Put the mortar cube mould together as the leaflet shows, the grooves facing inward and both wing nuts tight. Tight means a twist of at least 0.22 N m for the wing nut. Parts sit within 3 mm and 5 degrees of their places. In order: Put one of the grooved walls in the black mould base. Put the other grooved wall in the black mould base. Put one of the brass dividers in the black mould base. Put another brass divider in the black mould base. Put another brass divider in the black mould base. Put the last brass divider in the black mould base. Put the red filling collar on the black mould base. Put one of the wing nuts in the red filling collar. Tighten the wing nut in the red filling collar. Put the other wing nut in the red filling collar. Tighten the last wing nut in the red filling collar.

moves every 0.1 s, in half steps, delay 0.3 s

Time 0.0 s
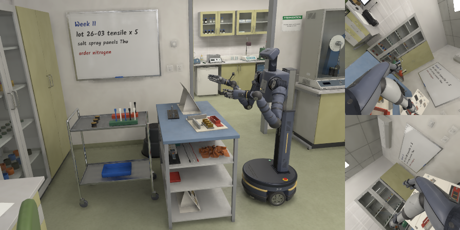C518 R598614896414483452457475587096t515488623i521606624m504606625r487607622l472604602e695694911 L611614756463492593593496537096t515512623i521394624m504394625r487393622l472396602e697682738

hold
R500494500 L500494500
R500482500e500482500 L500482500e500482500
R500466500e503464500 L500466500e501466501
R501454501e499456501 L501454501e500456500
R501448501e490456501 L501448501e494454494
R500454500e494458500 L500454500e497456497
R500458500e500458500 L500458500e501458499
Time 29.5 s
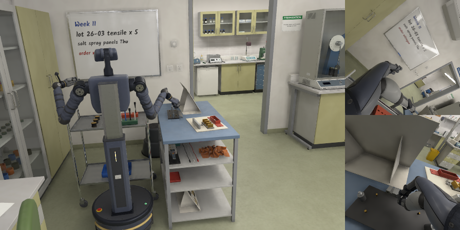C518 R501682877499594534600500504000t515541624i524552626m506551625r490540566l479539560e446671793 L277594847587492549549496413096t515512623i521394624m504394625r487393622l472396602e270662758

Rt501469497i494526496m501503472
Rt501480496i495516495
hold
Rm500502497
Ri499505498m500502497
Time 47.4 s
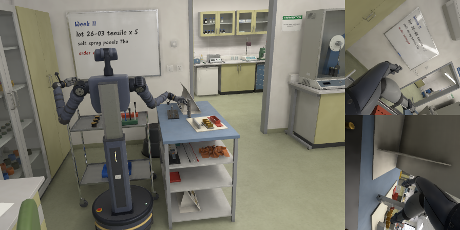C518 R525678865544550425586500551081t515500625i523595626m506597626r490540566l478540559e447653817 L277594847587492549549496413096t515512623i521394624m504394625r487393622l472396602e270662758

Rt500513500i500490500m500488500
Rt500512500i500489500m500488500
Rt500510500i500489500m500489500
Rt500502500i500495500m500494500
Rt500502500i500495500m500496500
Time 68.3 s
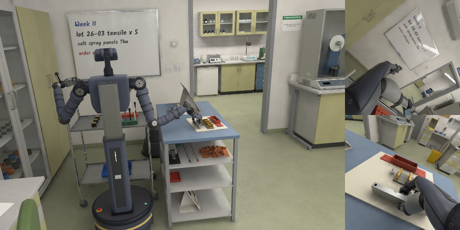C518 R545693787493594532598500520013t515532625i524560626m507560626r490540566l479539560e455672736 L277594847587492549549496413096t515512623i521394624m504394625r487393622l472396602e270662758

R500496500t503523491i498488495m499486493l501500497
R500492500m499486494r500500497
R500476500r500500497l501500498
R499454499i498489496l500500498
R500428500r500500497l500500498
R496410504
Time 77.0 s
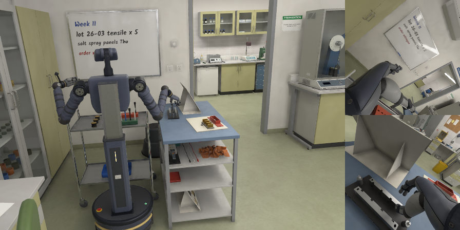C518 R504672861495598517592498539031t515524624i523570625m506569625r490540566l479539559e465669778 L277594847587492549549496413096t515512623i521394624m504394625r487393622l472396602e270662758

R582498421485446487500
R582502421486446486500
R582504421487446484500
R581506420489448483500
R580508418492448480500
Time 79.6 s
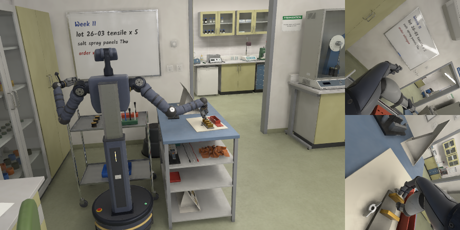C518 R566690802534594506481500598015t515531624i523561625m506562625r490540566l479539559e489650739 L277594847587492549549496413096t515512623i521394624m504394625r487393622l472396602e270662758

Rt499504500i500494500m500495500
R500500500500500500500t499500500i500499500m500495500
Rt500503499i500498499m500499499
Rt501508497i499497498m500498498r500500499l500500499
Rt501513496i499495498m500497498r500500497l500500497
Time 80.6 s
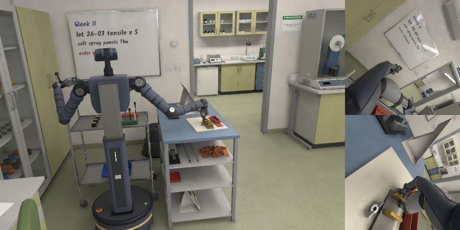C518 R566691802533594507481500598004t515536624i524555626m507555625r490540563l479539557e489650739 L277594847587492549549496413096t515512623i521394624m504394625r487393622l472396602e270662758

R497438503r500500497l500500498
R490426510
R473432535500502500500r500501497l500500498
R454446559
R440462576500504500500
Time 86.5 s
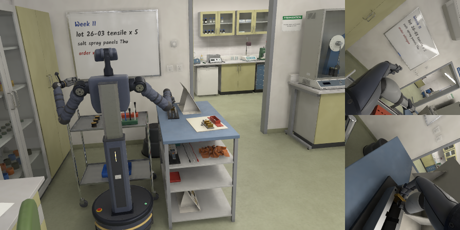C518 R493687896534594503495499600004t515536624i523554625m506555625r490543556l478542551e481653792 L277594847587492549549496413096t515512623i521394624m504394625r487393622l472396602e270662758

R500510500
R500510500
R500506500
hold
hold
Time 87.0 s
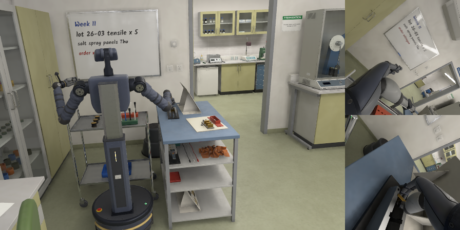C518 R493690896534594503495499600004t515536624i523554625m506555625r490543556l478542551e480654792 L277594847587492549549496413096t515512623i521394624m504394625r487393622l472396602e270662758

R500504500t501507498i499496499m500496498
R500502500t500502500i500499500m500499500
Rt500499500i500501500m500501500
Rt500498500i500502500m500502500
Rt500497500i500504500m500504500
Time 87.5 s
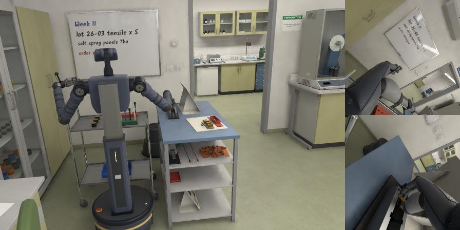C518 R493690896534594503495499600004t515535624i523555625m506555625r490543556l478542551e480654792 L277594847587492549549496413096t515512623i521394624m504394625r487393622l472396602e270662758

Rt500496500i500506500m500506500
Rt500491500i500513500m500514500r500498503l500500503
Rt500494500i500513500m500515500r500498506l500499504
Ri500509500m500516501r500499505l501497506
Ri500501500m500516502r500500503l500498503
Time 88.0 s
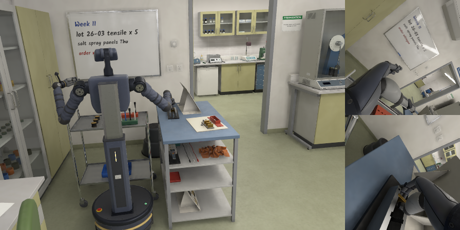C518 R493690895534594503495499600015t515530624i523562625m506558624r490542556l478542551e480654791 L277594847587492549549496413096t515512623i521394624m504394625r487393622l472396602e270662758

R500496508m500515502r500500502l500500502
R500480508m500515502r500500502l500500502
R501462507497500500500m500513502r500500502
R507442496r500500502
R520432472m501503501r500500502l501500501
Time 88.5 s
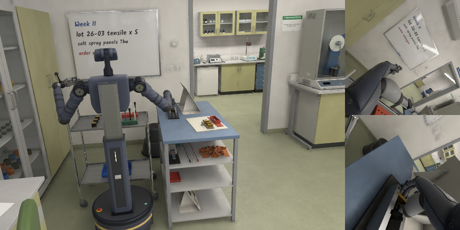C518 R493688895534594503495498600028t515526624i523568625m506570624r490541563l478540557e481654791 L277594847587492549549496413096t515512623i521394624m504394625r487393622l472396602e270662758

R541442442500498500500m501493500r500500502
R558460420500496500500m500490500
R565474407497496500500l500499501e544484414
R568484404497496500500e532490410
R570490403499496501500e522494408
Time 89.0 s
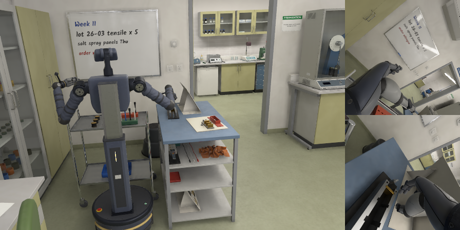C518 R501673884535594504494499600029t515526624i523568625m507572626r490541565l479540559e490649782 L276594847587492549549496413096t515512623i521394624m504394625r487393622l472396602e270662758

R571492401500496500500e510498411
R571494398499496499500e499502417
R573498400497496500500e493504425
R573500400
R573502400497498500500
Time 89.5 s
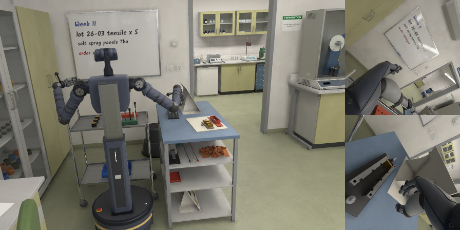C518 R520670857535594505489499599027t515526624i523568625m506568626r490541566l478539560e495648757 L277594847587492549549496413096t515512623i521394624m504394625r487393622l472396602e270662758

R573506400499496499500
R573508400500496500500
R570508400499496501500
R570510400497496500500
R570514403499496499500
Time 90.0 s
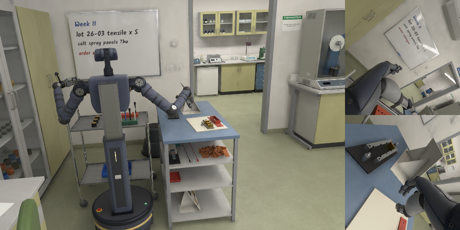C518 R540671830534594506486499599027t515526624i523568625m506568626r490541566l478539560e491648740 L277594847587492549549496413096t515512623i521394624m504394625r487393622l472396602e270662758

R567516406
R565520410499498499500
R561524417499496499500
R550532428
R538540445
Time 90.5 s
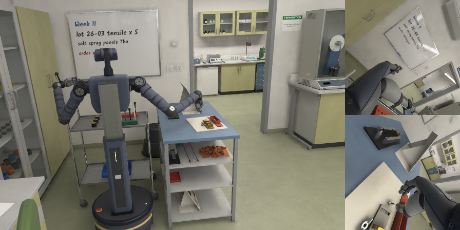C518 R559675803534594506482500598027t515526624i523568625m506568626r490541566l478539560e489646731 L277594847587492549549496413096t515512623i521394624m504394625r487393622l472396602e270662758

R524540468
R510530487
R501516499
hold
R500500500500498500500
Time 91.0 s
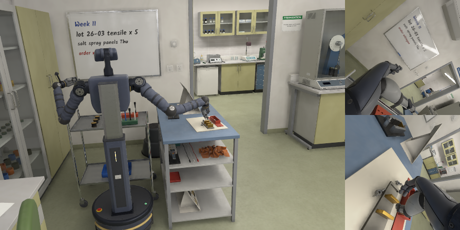C518 R568684790534594507481500598027t515526624i523568625m506568626r490541566l478539560e490646731 L277594847587492549549496413096t515512623i521394624m504394625r487393622l472396602e270662758

R499500499
hold
Rt500505500i500496500m500494500
R500506500
R499514501499500501500i500495500m500494500
R499522501t500504500i500495500m500494500
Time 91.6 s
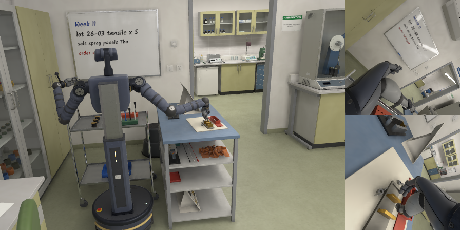C518 R568685790534594507480500598027t515526624i523568625m506568626r490541566l478539560e490646731 L277594847587492549549496413096t515512623i521394624m504394625r487393622l472396602e270662758

R501522501t500504500i500495500m500494500
R500518500t500504500i500495500m500494500
R500512500t500505500i500495500m500494499
R500506500t500505500i500495500m500494499
R500502500t500500499i500495500m500499500
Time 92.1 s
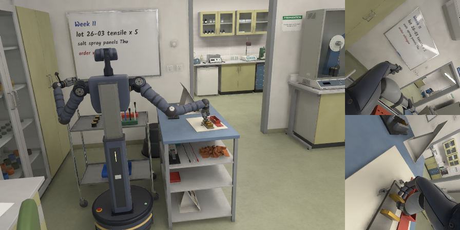C518 R568690791533594506480501598011t515533624i523560625m506558626r490541566l478539560e489647732 L277594847587492549549496413096t515512623i521394624m504394625r487393622l472396602e270662758

Ri500495500
Rt500505499i500499500m500498499
Rt501510498i500498499m500496498r500500499l501500499
Rt501514497i499496498m500494497r500500497l501500497
R499496499t501513496i499495497m500493497
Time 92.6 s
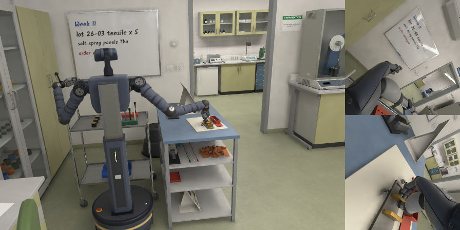C518 R568691791534594506480501598006t515534624i524555626m506555626r490541566l478539560e489647732 L277594847587492549549496413096t515512623i521394624m504394625r487393622l472396602e270662758

R500490500r500500497
R500476500r500500497l501501497
R500458500
R497436503r500500497
R491426511r500501497l500500498
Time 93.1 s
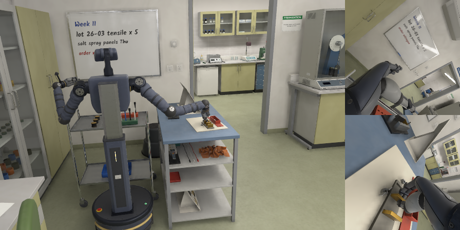C518 R568690791533594506480501598004t515537624i524556625m507555626r490541562l479539557e489647732 L277594847587492549549496413096t515512623i521394624m504394625r487393622l472396602e270662758

R472434534500502500500
R453446558500504500500r500501497l500500498
R439462575501504501500
R433474583501504501500
R430484589500504500500r499501499l500501499
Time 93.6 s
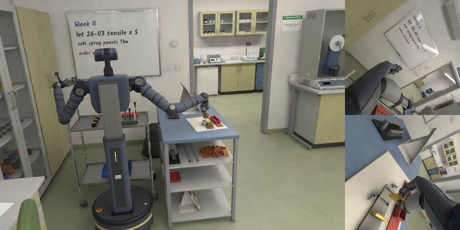C518 R564673796534594506481501598004t515537624i524556625m507555626r490541558l479540553e491644729 L277594847587492549549496413096t515512623i521394624m504394625r487393622l472396602e270662758

R429488590500504500500
R426490590501504501500
R426492590501504501500
R427494592500504500500
R427496592500504500500
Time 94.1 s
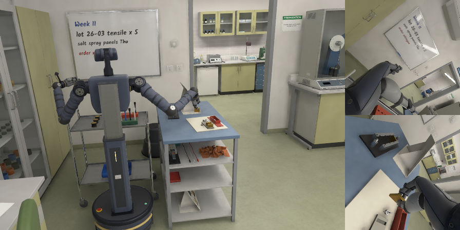C518 R545668819534594504485501599004t515537624i524556625m507555626r490542556l478541551e491646735 L277594847587492549549496413096t515512623i521394624m504394625r487393622l472396602e270662758

R427498592500504500500
R427502589501504501500t502511497m499492496r500501499l500501499
R427504589503504500500
R426504590503504500500
R427506589500504500500
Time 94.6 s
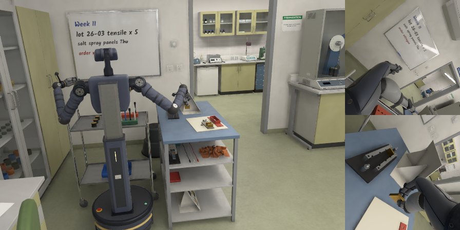C518 R525667845534594502489501599004t515537624i524556625m507555626r490542556l478541551e495646749 L277594847587492549549496413096t515512623i521394624m504394625r487393622l472396602e270662758

R429510587500504500500
R433514583501504501500
R437518579501504501500
R446524568
R456530552501502501500
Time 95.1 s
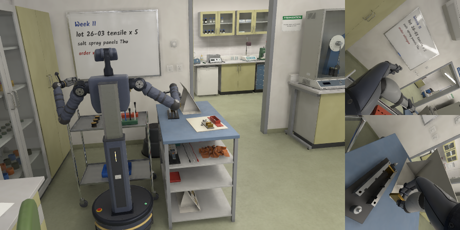C518 R505669869534594501494501600004t516536625i524556625m507554626r490543556l478542550e497643770 L277594847587492549549496413096t515512623i521394624m504394625r487393622l472396602e270662758

R473532530
R489528511
R499516501
Rt500512496
hold
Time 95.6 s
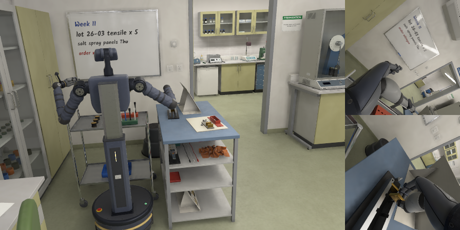C518 R494677883534594500496501600004t516536625i524556625m507554626r490543556l478542550e492647782 L277594847587492549549495413096t515512623i521394624m504394625r487393622l472396602e270662758

hold
hold
R499498501497496497500
R499500501493494496500
R499500501490492496500
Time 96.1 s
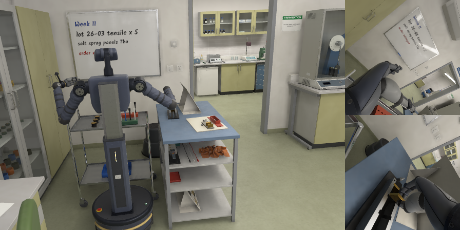C518 R494678883534594501496501600004t516537625i524556625m507554626r490543556l478542550e491647782 L277594847587492549549495413096t515512623i521394624m504394625r487393622l472396602e270662758

R499502501492492497500
R499504501
R500508500
R500508500
R499508499
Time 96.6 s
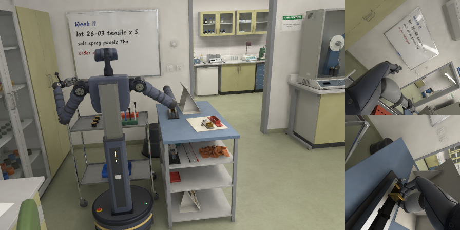C518 R493679884537593497490507599004t516537625i524556625m507554626r490543556l478542550e492645784 L277594847587492549549495413096t515512623i521394624m504394625r487393622l472396602e270662758

hold
hold
R500500500
hold
R503502500499502499500
